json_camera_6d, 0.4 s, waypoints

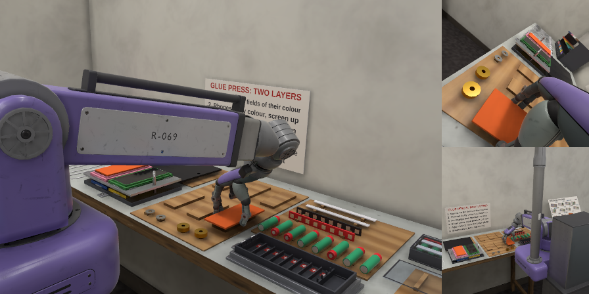R 21 158 949, -3 96 27, -73 -21 65, 61, tips 15 8 122, 24 84 123, 6 85 123, -8 29 66, -17 31 57. Base. Camera 1237, 2 -96 -27
{"arm": {"position": [0.021, 0.158, 0.949], "rotation": [-0.681, 0.175, -0.711, -0.731, -0.206, 0.650], "gripper": 0.061, "thumb": [0.015, 0.008, 0.122], "index": [0.024, 0.084, 0.123], "middle": [0.006, 0.085, 0.123], "ring": [-0.008, 0.029, 0.066], "little": [-0.017, 0.031, 0.057]}, "base": [0.000, 0.000, 0.000]}

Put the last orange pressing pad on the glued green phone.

{"arm": {"position": [-0.025, 0.125, 0.979], "rotation": [-0.681, 0.184, -0.709, -0.731, -0.209, 0.649], "gripper": 0.047, "thumb": [0.015, 0.019, 0.121], "index": [0.023, 0.077, 0.123], "middle": [0.006, 0.078, 0.122], "ring": [-0.009, 0.029, 0.063], "little": [-0.016, 0.031, 0.057]}, "base": [0.000, 0.000, 0.000]}
